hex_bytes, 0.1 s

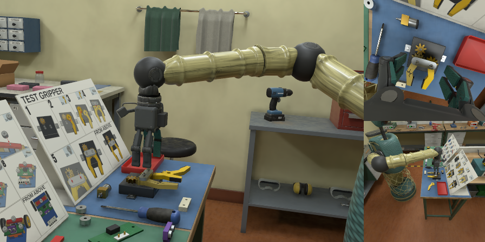R -77 333 1006, 0 100 0, 20 0 98, 87. Base. Camera 428, 1 22 98, 100 -6 0

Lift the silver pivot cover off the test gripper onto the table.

7F97FE84A800800800382800800800
